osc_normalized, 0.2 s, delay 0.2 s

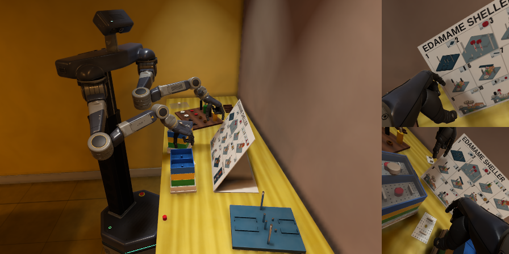R 458 -40 124, 0 -1 -100, 74 67 0, 47, tips 15 4 124, 15 89 125, 6 43 74, -10 40 66, -22 39 60. L 525 218 175, 10 -12 -99, -86 -52 -3, 46, tips 15 -5 124, 15 -89 126, 6 -43 74, -10 -40 66, -22 -40 59. Base. Camera 998 -1000 795, -41 79 -46, 89 45 -2

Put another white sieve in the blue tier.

[-0.005, 0.011, -0.165, 0.000, 0.000, 0.000, 0.03, 0.000, 0.000, 0.000, 0.000, 0.000, 0.000, 0.000, 0.000, 0.000, 0.000, 0.000, 0.000, 0.000, 0.000, 0.000, 0.092, 0.219, -0.003, -0.018, -0.007, 0.232, 0.03, 0.000, 0.000, 0.000, 0.000, 0.000, 0.000, 0.000, 0.000, 0.000, 0.000, 0.000, 0.000, 0.000, 0.000, 0.000, 0.000, 0.000, 0.000]
